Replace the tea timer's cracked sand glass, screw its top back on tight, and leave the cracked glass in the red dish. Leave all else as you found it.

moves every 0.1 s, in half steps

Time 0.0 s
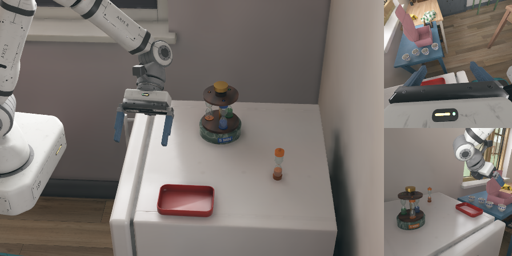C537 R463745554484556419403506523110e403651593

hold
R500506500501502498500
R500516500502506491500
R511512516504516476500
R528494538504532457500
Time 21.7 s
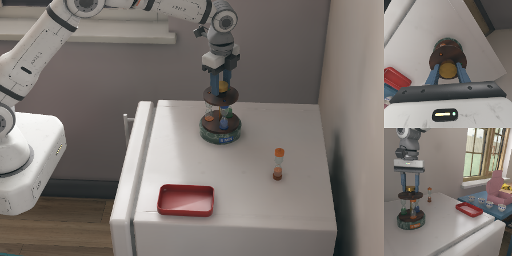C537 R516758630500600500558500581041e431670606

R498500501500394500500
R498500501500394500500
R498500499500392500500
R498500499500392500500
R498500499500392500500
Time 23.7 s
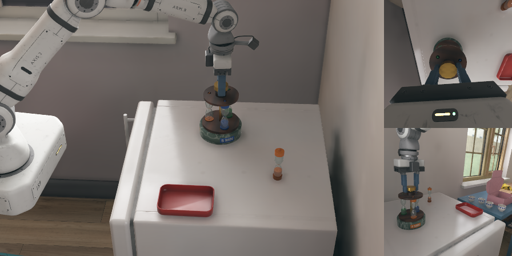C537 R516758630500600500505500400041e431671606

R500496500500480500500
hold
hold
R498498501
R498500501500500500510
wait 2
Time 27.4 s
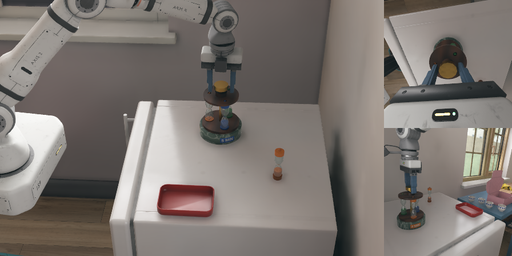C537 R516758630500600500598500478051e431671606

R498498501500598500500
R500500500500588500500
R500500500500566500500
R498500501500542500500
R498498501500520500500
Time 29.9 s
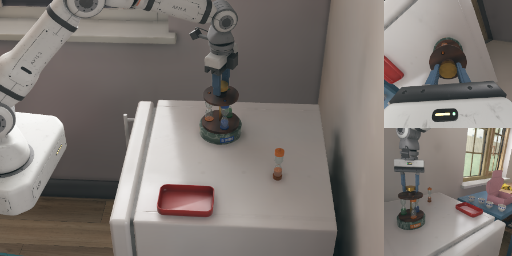C537 R516758630500600500541500591041e431670606

R498498501501392502500
R500498500500392500500
R500498500500392500500
R500498500500394500500
R500500500500394500500
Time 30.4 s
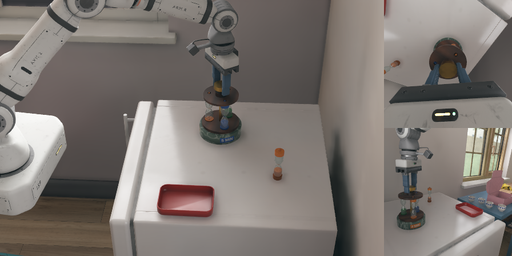C537 R516758630500600500445500583041e431671606

R498498499500392500500
R498498499500392500500
R500498500500394500500
R500498500500394500500
R500498500500392500500
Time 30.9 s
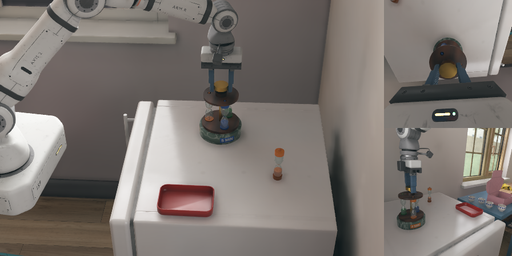C537 R516758630500600500400500498041e431671606

R500498500500392500500
R498498501500392500500
R498498501500392500500
R500498500500394500500
R500496500500394500500
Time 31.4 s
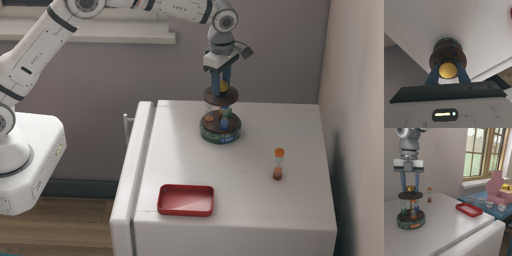C537 R516758630500600500449500414041e431671606

R499496498500400500500
R499494498500410500500
R500496500500434500500
R500496500500460500500
R498498501500480500500
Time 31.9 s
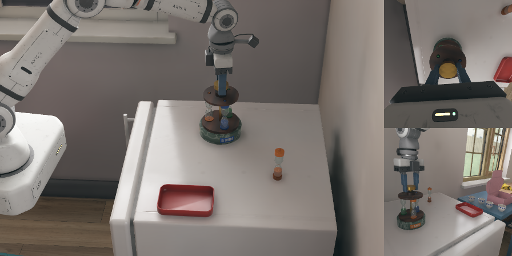C537 R516758630500600500509500400041e431670606

hold
hold
hold
R500488500
R503478497500502500500
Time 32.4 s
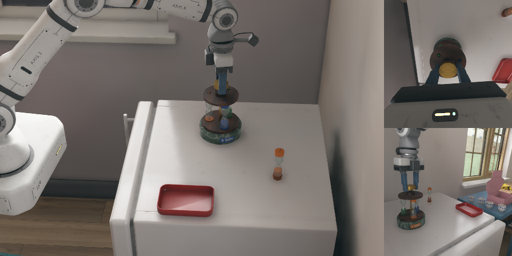C537 R516756630500600500510500401041e430670606

R524480481500506500500
R546490464500510500500
R567506450500518500500
R579518442500524500500
R581530441500526500500
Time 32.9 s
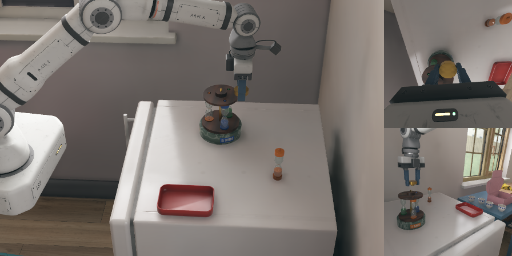C537 R529756620500600500497500400041e440680602

R577542442500526500500
R563560453499528498500
R550578463499528498500
R529592479499526498500
R514600490499526498500
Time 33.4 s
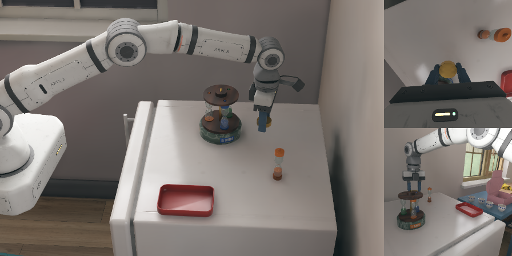C537 R546778609500600500470500405041e454700598

R503594497500522500500
R500582500500516500500
R500558500
R498534501
R498514501
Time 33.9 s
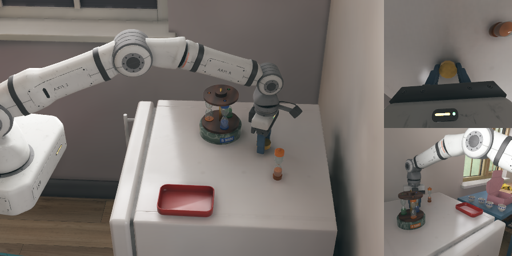C537 R546794609500600500460500408041e458708598

hold
hold
R498496501
hold
R500502500
R500506500
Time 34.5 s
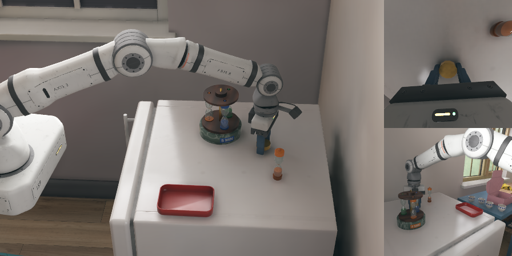C537 R546795609500600500461500408041e458708598

R500508500
R500498500
hold
hold
R498498501
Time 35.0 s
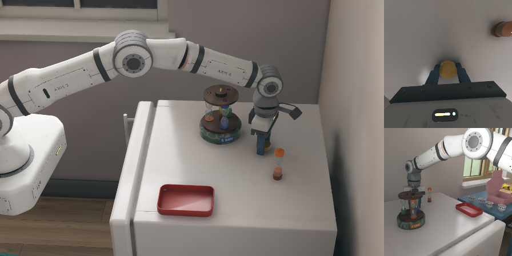C537 R546795609500600500461500408041e458709598

hold
hold
R498500501500500500517
hold
hold
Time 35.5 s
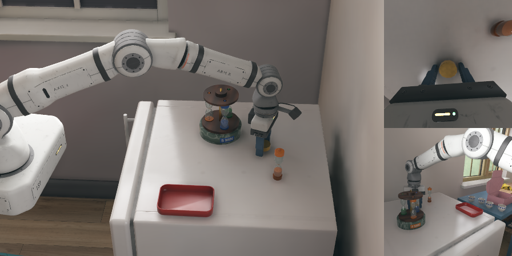C537 R546795609500600500460500408057e458708598

hold
R500498500
R500488500
R500474500
R500448500498500494500
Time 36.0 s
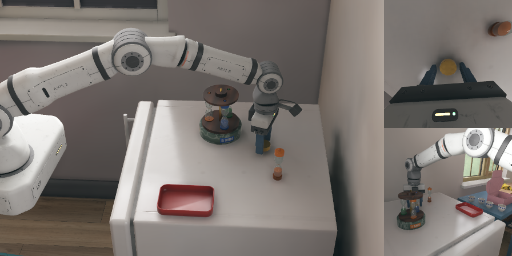C537 R546792609500600500461500408058e458707598

R502424499494498487500
R500412500491496477500
R498414501488494472500
R491416505487492468500
R483418513486492467500
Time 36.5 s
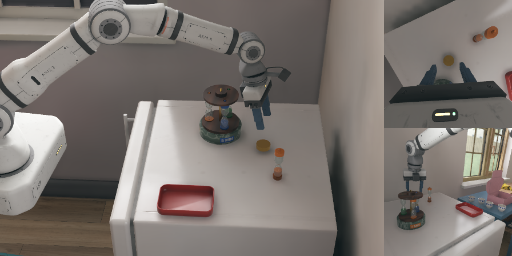C537 R545769610524597491465500406058e445686600

R469426523486494467500
R457438531486494467500
R445456541488494466500
R438468545488494466500
R436476546489494468500
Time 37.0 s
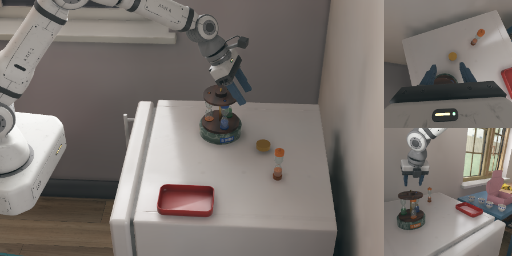C537 R531756619555582483471500404058e423664604

R436480546489494468500
R436484546491494469500
R440486544492494473500
R457496531495496483500
R475504520
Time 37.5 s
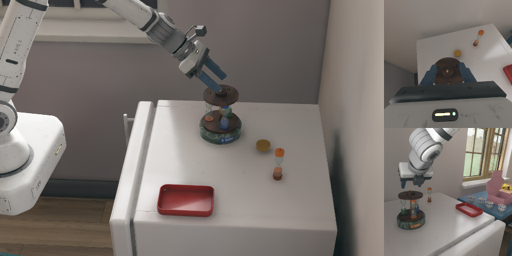C537 R516753630572567482476500403058e408656608

R490506507
hold
R500500500
hold
hold
R502504499
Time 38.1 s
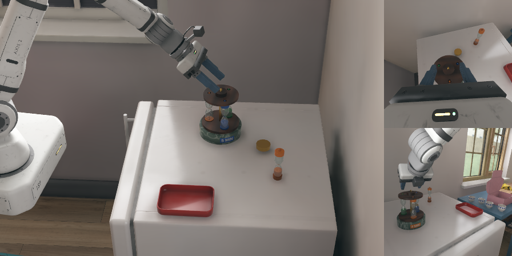C537 R515753630572567482475500403058e408656609

R506512498
R510520497
R512526497
R510524497
R507516496
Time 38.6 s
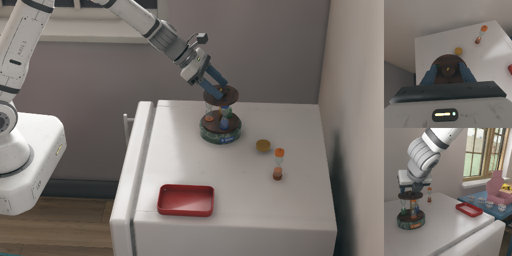C537 R517759630572567482475500403058e412658610

R503508497
hold
hold
R500498500499500498462
hold
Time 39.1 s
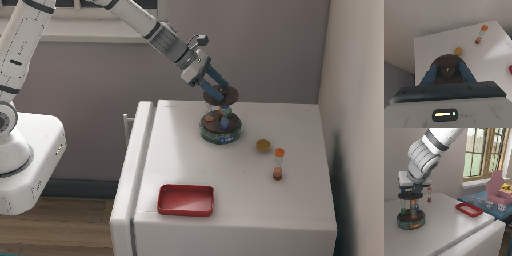C537 R518760630573566481475500403058e413659611

R498500501500500500500
hold
hold
hold
hold
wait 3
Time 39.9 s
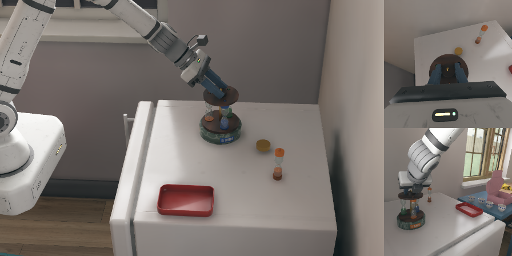C537 R518760630573566481475500403033e413659611

R500488500
R500478500
R500470500
R500468500
R494466495
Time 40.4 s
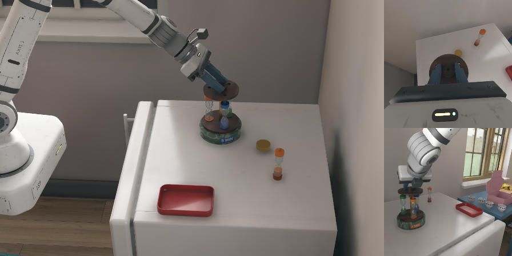C537 R518755630573566482475500403033e410657609

R485468490
R461480472500502500500
R437494456500504500500
R419502444500504500500
R414510441500506500500
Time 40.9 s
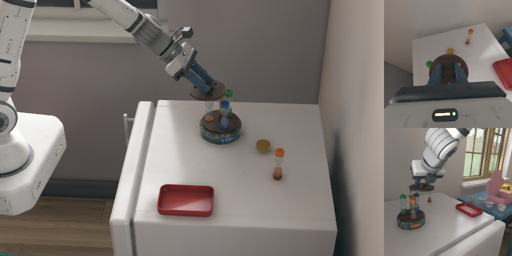C537 R505750621572566480474500404033e399651603

R419528442500506500500
R426548446501506502500
R445572460499506502500
R464590475498506501500
R485602490500506500500
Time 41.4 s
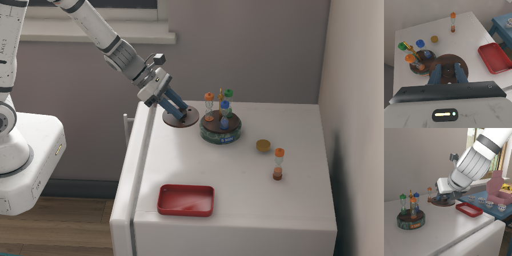C537 R488765608571566476468500405033e398650602

R495604497500506500500
R498594501500504500500
R498582501
R498558501
R500536500
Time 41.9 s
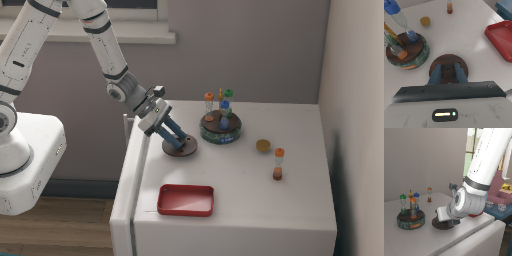C537 R488789608570566474466500406033e418662611

R500516500
hold
hold
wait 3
R500502500500502500500
R500508500
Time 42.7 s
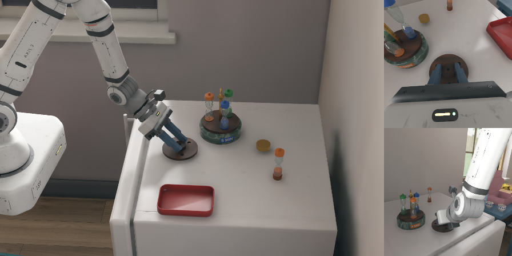C537 R488791608570566474465500406033e420664611

R500510500
R500508500
R499500498
hold
hold
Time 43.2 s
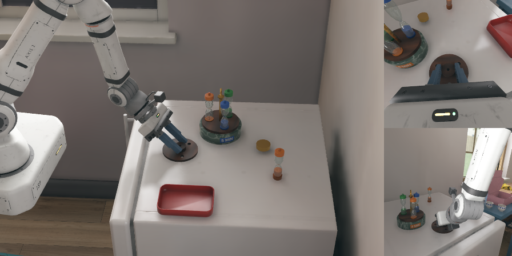C537 R488792608570566474465500406033e421664612

hold
hold
hold
R500500500500500500515
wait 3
R500496500
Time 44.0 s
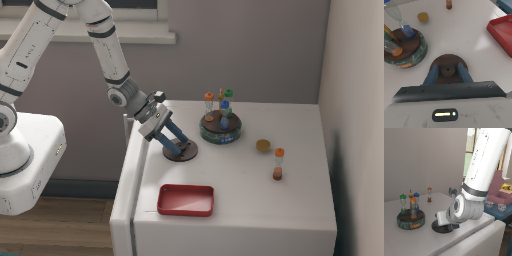C537 R488792607570566474465500406048e421665612

R500486500
R500474500
R498450501500498500500
R501426502500496500500
R507410510500496500500
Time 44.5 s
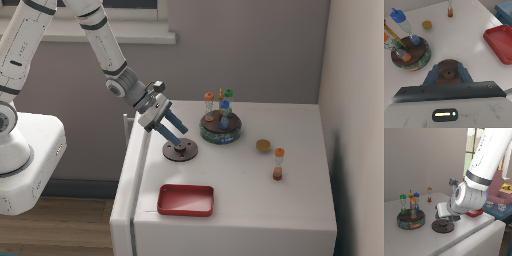C537 R488781608571566475466500406048e412658608

R516406520500494500500
R530412537500494500500
R541424549500494500500
R551440562500494500500
R555456569500492500500
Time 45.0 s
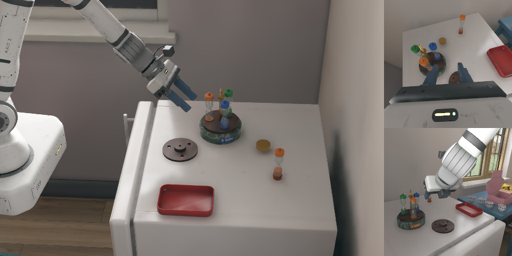C537 R495761617572566478471500404048e399651604

R555474567
R549490561499494498500
R533508541
R514516519
R504512505
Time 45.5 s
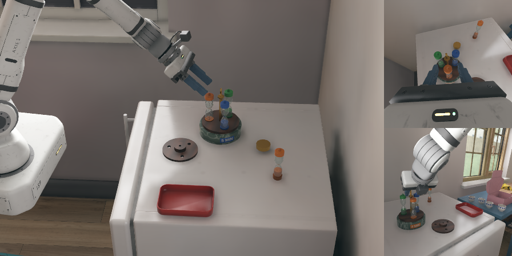C537 R506758632573566481475500403048e405655610

hold
hold
R499500498
hold
hold
R502508499
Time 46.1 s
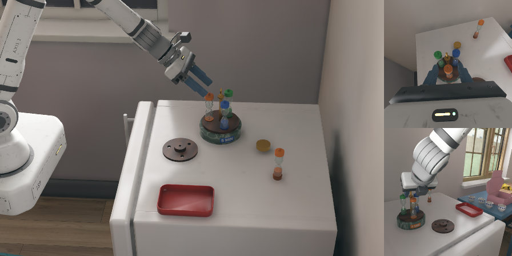C537 R507759632573566482475500403048e406655611

R504518499
R508528498
R508534498
R506530498
R504522501
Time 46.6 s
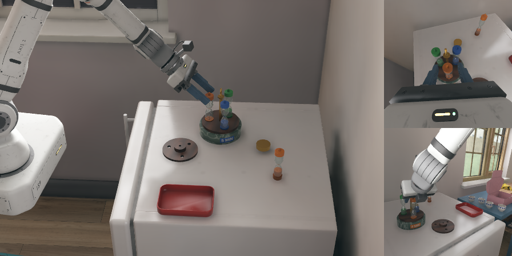C537 R508765632573566481475500403048e411658613

R502512499
R500504500
hold
R498498501500500500475
hold
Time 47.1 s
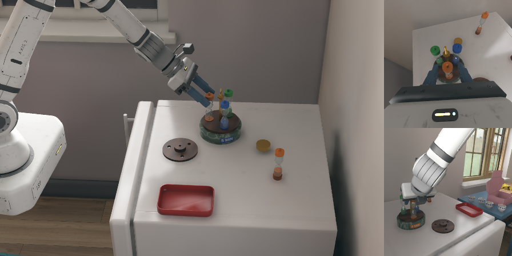C537 R508768632573566481475500403048e412659613

hold
hold
hold
hold
hold
hold
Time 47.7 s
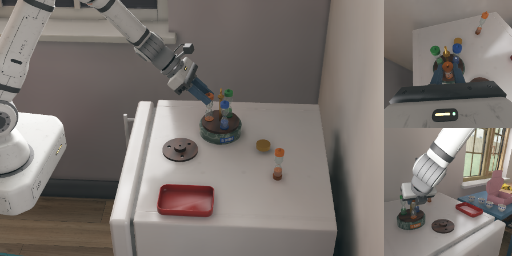C537 R508767632573566481475500403025e412659613

R500490500
R499480498
R497474488
R494472473500502500500
R488480443500508500500
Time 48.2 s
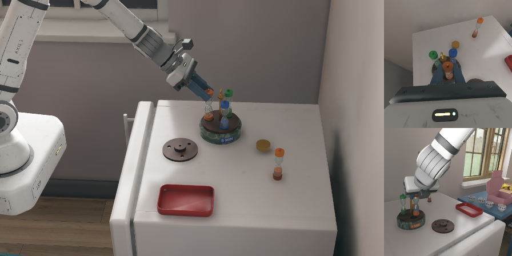C537 R508762628573566481474500403025e408656610

R482490418500516500500
R479496404500520500500
R477500400500520500500
R477500398500520500500
R477500398498522501500
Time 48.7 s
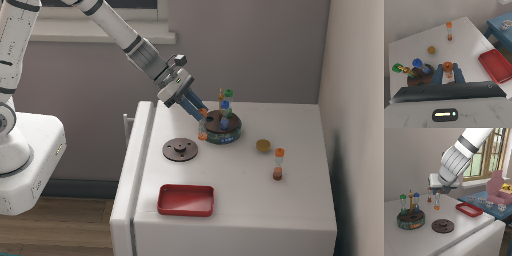C537 R502761601568566468457501410025e405653601

R477498398498522501500
R477500400500522500500
R477500400500522500500
R477498400500522500500
R477498398500522500500
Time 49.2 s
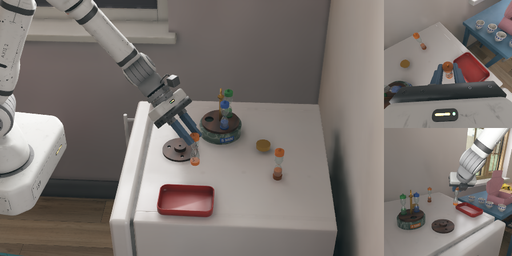C537 R497761573560566455440501420025e403651593

R477502398498522501500
R479512404498520501500
R479522412500518500500
R485538440500512500500
R492548471
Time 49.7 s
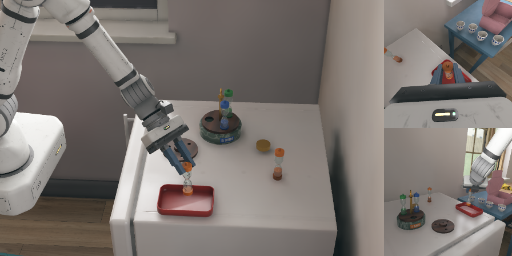C537 R492766552553566447429501430025e406652586

R498542492
R499530498
R500516500
hold
hold
hold
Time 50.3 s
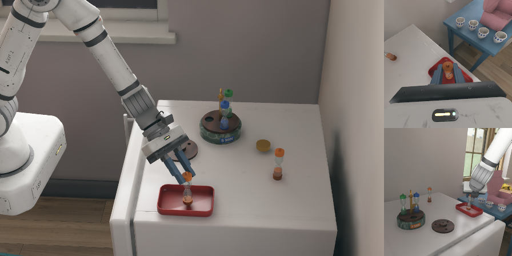C537 R492773551553566446429500430025e412655585

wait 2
R500502500
R500504500
R500508500
R498508501
R498506501
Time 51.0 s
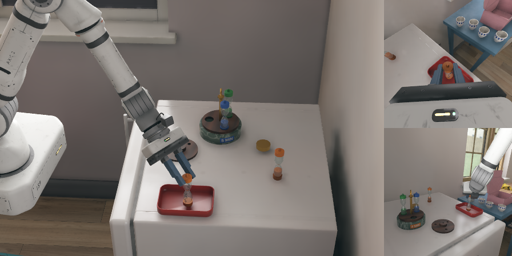C537 R492775551553566446429500430025e413656585

R500506500
R500500500
hold
hold
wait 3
R500500500500500500526
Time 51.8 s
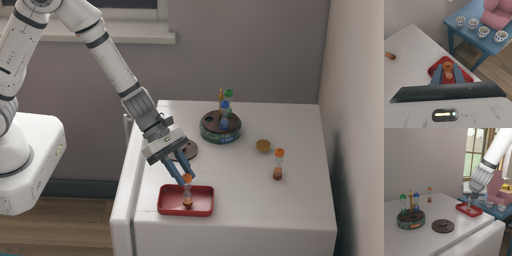C537 R492775551553566446429500430025e414656585

hold
hold
hold
hold
hold
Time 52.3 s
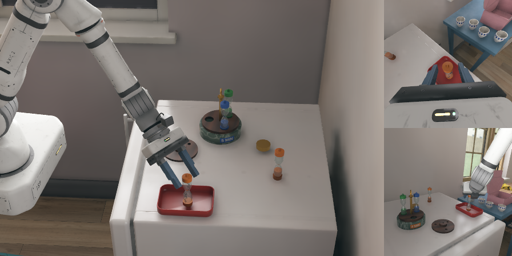C537 R492775551553566446429500430051e414656585

R500494500
R500484500
R502466501
R507446502
R526444511500498500500
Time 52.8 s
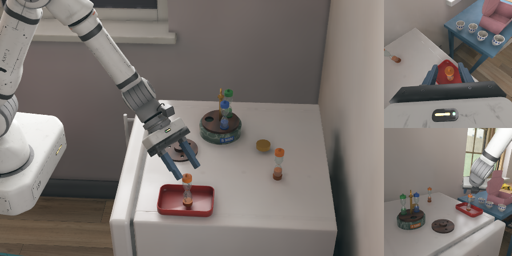C537 R493768551553566446429500430051e408653585

R557462525500494500500
R581482535498492499500
R590496538498490499500
R591502540499490498500
R590504538499490498500
